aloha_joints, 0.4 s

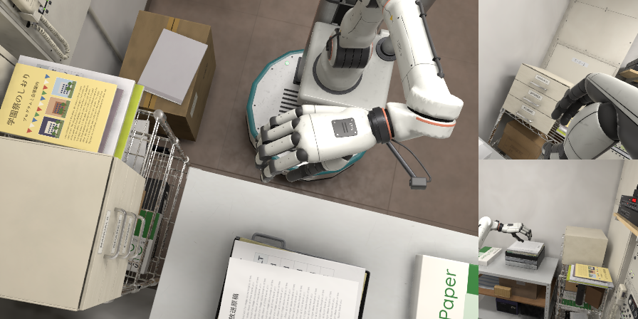R joints -13 -5 72 -102 102 45, 567 -138 211, 37 -49 -79, 20 -79 58, 45, tips 21 31 177, 30 97 178, 6 97 178, -18 97 173, -39 113 155. Torso joints 456. Camera 732 -176 1087, -19 -5 -98, -24 97 0
[-0.223, -0.081, 1.259, -1.772, 1.785, 0.778, 0.33, 0.021, 0.031, 0.177, 0.030, 0.097, 0.178, 0.006, 0.097, 0.178, -0.018, 0.097, 0.173, -0.039, 0.113, 0.155, 0.456]

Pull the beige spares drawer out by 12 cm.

[-0.102, 0.097, 1.254, -1.920, 1.622, 0.980, 0.18, 0.021, 0.042, 0.175, 0.030, 0.085, 0.176, 0.006, 0.088, 0.177, -0.018, 0.091, 0.173, -0.039, 0.094, 0.155, 0.456]
